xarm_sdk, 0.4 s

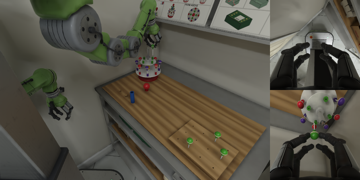R 689 -443 246, 29 -15 -94, 46 89 -1, 19, tips 18 -18 147, 18 16 147, -18 10 145, -18 -11 144. L 242 70 25, 0 0 -100, 0 -100 0, 29, tips 18 23 147, 18 -22 146, -18 -22 146, -18 22 146. Base. Camera -320 -386 619, 80 7 -60, 5 -100 -6
right.set_servo_cartesian([689.4, -442.8, 246.2, -179.7, 19.1, 152.7])
right.set_gripper_position(127)
right.move_thumb(18.4, -18.4, 146.6)
right.move_index(18.4, 16.4, 146.5)
right.move_middle(-18.4, 9.6, 144.6)
right.move_ring(-18.4, -10.7, 144.4)
left.set_servo_cartesian([241.9, 69.6, 24.8, -179.9, 0.0, -0.1])
left.set_gripper_position(197)
left.move_thumb(18.4, 22.8, 146.6)
left.move_index(18.4, -22.5, 146.3)
left.move_middle(-18.4, -22.5, 146.3)
left.move_ring(-18.4, 22.5, 146.3)
base.move(0.0, 0.0, 0.0)

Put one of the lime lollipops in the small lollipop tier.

right.set_servo_cartesian([694.3, -443.1, 234.3, -180.0, 20.1, 152.9])
right.set_gripper_position(28)
right.move_thumb(18.4, -13.9, 145.2)
right.move_index(18.4, 9.5, 144.3)
right.move_middle(-18.4, 9.3, 144.5)
right.move_ring(-18.4, -10.4, 144.3)
left.set_servo_cartesian([241.3, 69.5, 25.0, -179.9, 0.0, -0.1])
left.set_gripper_position(198)
left.move_thumb(18.4, 23.4, 146.9)
left.move_index(18.4, -22.6, 147.0)
left.move_middle(-18.4, -22.6, 147.0)
left.move_ring(-18.4, 22.6, 147.0)
